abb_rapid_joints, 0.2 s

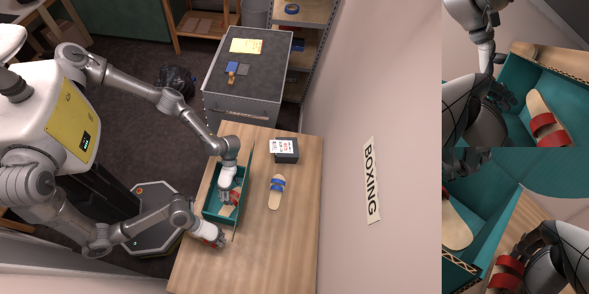R joints -3 13 -17 106 -21 -74 44, 515 -331 36, 0 -13 -99, 90 -43 6, 42, tips 14 22 133, 25 80 135, 6 80 135, -11 79 131. L joints 51 7 -53 71 74 -61 -79, 618 -161 100, 31 -23 -92, 56 83 -2, 84, tips 10 0 134, 25 -101 135, 7 -101 135, -11 -101 131. Torso joints 926. Base. Camera 588 -522 1083, 1 52 -85, 99 -11 -6
T_ROB_R: MoveAbsJ [-3.0,13.1,-16.7,106.1,-20.7,-74.3,44.2], vmax, fine, tool0;
T_ROB_R: g_MoveTo 42.3;
T_ROB_R: Set_thumb [13.9,21.7,133.3];
T_ROB_R: Set_index [25.3,80.0,135.5];
T_ROB_R: Set_middle [6.4,80.4,134.8];
T_ROB_R: Set_ring [-11.2,78.6,131.0];
T_ROB_L: MoveAbsJ [50.8,7.4,-53.1,71.2,74.0,-60.7,-79.1], vmax, fine, tool0;
T_ROB_L: g_MoveTo 84.4;
T_ROB_L: Set_thumb [10.4,-0.4,133.9];
T_ROB_L: Set_index [25.0,-101.3,135.5];
T_ROB_L: Set_middle [6.8,-100.8,135.4];
T_ROB_L: Set_ring [-11.3,-101.4,131.1];
Set_torso [926.5];
Set_base [0.0,0.0,0.0];

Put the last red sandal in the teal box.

T_ROB_R: MoveAbsJ [-2.6,13.2,-16.3,108.1,-19.9,-76.5,43.1], vmax, fine, tool0;
T_ROB_R: g_MoveTo 27.3;
T_ROB_R: Set_thumb [12.7,32.0,131.7];
T_ROB_R: Set_index [24.8,71.8,134.4];
T_ROB_R: Set_middle [6.3,76.4,133.8];
T_ROB_R: Set_ring [-11.2,76.4,130.8];
T_ROB_L: MoveAbsJ [50.5,5.6,-53.3,65.9,75.3,-59.3,-84.0], vmax, fine, tool0;
T_ROB_L: g_MoveTo 67.2;
T_ROB_L: Set_thumb [12.4,-10.4,133.9];
T_ROB_L: Set_index [25.0,-91.3,135.5];
T_ROB_L: Set_middle [6.9,-89.8,135.4];
T_ROB_L: Set_ring [-11.3,-91.3,131.1];
